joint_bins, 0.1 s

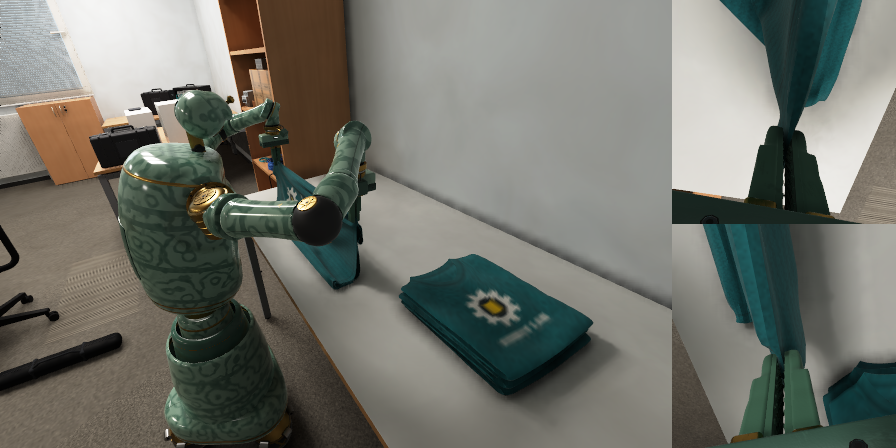R joints 124 66 -88 115 -123 134 -89, 449 -319 208, -5 0 -100, 100 0 -5, 4. L joints 121 65 -85 117 157 -134 14, 444 304 211, -4 0 -100, -100 0 4, 4. Torso joints 195. Base. Camera 59 -1014 623, 38 79 -48, 88 -47 -9

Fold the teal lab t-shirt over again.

132 128 128 129 129 134 126 0 133 129 126 129 136 125 131 3 128 128 128 128
